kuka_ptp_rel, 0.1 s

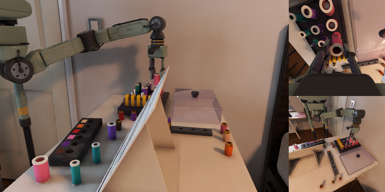R joints -58 107 87 62 -104 -101 -79, 792 273 168, 0 0 -100, 96 -28 0, 35. Torso joints 591. Base. Camera 925 -797 377, -18 94 -28, 98 18 -1

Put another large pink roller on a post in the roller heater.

PTP_REL {A1 -0.13, A2 -0.53, A3 -0.11, A4 -0.20, A5 -0.13, A6 0.02, A7 0.26}
GRIP(25.5)
